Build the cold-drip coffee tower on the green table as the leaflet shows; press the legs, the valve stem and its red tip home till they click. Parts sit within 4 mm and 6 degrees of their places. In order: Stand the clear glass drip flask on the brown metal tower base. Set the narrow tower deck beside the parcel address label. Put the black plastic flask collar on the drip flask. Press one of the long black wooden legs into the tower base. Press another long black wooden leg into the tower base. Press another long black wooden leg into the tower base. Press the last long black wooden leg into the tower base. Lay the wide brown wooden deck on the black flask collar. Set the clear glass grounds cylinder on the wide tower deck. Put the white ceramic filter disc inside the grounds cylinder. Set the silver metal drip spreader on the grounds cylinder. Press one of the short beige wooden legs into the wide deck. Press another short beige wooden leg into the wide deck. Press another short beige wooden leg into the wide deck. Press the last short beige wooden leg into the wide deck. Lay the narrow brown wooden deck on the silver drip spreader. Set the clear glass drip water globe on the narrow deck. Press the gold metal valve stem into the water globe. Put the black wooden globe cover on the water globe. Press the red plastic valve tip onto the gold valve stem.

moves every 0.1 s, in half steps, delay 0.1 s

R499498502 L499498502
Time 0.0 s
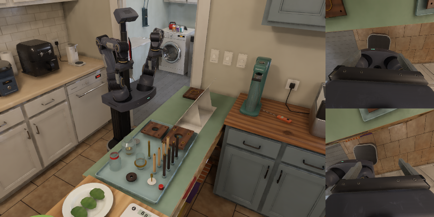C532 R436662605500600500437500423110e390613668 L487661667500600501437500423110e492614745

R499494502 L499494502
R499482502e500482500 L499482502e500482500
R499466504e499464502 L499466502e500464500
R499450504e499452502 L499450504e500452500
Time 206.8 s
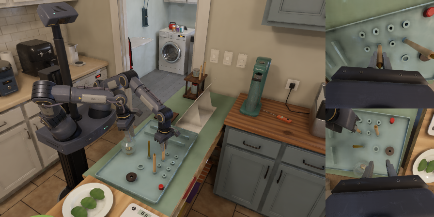C532 R461685473519598495474500403036e375611457 L503719491499600500430500429015e451632544

R519508499 L493428525498494499500
R541518493 L486420550500488500500
R570530486 L480430580500480500500
R590538481 L474448601500474500500
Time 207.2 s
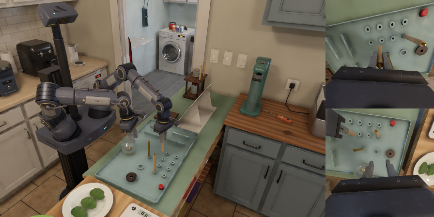C532 R465687473519598495474500403036e379614456 L502707496500600499433500426015e448623549

R603544481 L475458615499470502500
R598542481 L473458615501472502500
R581536483e575564512 L471458614502472501500
R559526487 L471458614502470501500
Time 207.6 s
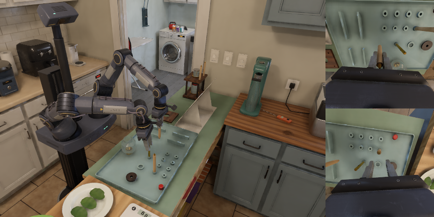C532 R486696468518598495474500403036e397625458 L497696520500600499450499414015e442607564

R531514492 L471456614500470500500
R511502499 L472460609499472502500e460462572
L477466591501476502500
L482476566502482501500
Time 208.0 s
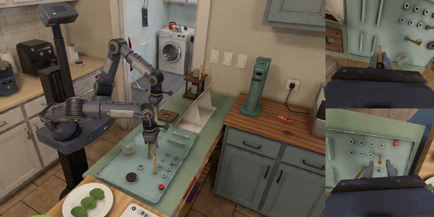C532 R492699467519598495474500403036e404632459 L491688542500600498468498405015e432596581

L490486535
hold
L499498502
hold
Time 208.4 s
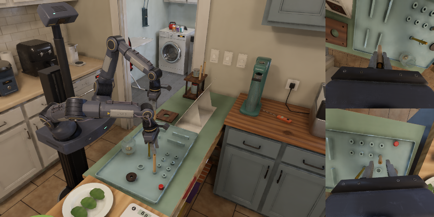C532 R492699467519598495474500403036e404632459 L489686549500600499474499403015e429594587

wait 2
L496498499
R496496499
L496498499
hold
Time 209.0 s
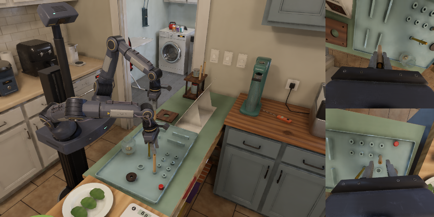C532 R492699467519598495474500403036e404632459 L490686548500600499474499403015e429594587

hold
hold
R499512502
R499530502
R498552501
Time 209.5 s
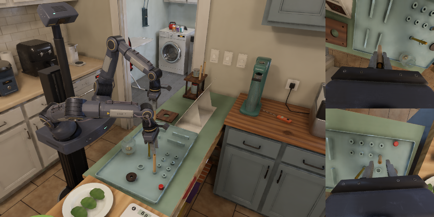C532 R492699467519598495474500403036e404632459 L489686548500600499474499404015e429594587

R498564501500498500500
R498568501
R498562501500500500500
R498546499
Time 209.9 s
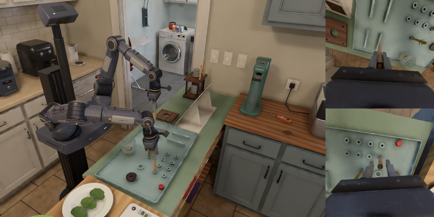C532 R492710467519598495475500403036e406636458 L489686548500600499474499404015e429594587

R498530501
R498514501
hold
hold
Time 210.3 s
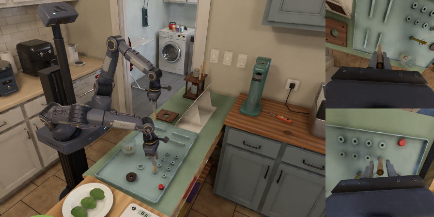C532 R492719467519598495475500403036e407639458 L489686548500600499474499404015e429594587

R498498501500500500464
hold
hold
hold
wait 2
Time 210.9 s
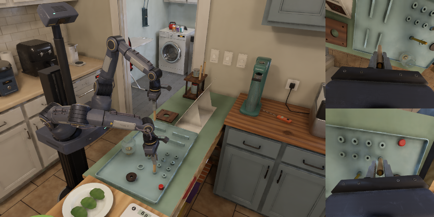C532 R492719467519598495475500403016e407639458 L489686548500600499474499404015e429594587

hold
hold
R498478501e497500497 L502486484
R497456503 L508470463
R489434509500494500500 L517452436
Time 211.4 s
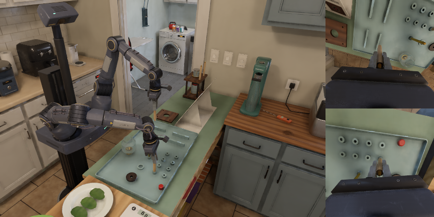C532 R492717467519598495475500403015e407639457 L490684546500600499474499403015e429594586

R480428521500486500500 L522442421500498500500
R462436539500476500500 L527434410
R450454555500468500500 L524434411
R441468563500462500500 L520446427500500500500
